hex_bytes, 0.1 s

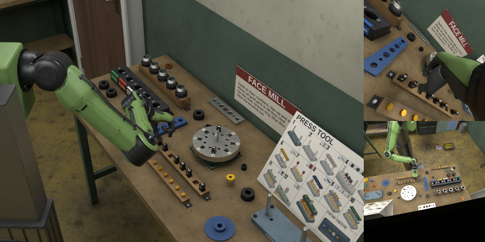R -73 1175 1386, 14 98 -14, 85 -4 53, 14, tips 15 26 124, 15 68 126, 6 44 74, -10 40 66. Base. Camera 2063, 0 62 78, 100 1 0

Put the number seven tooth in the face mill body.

800800800800800800D9D800800800800800800800800800800800800800800800
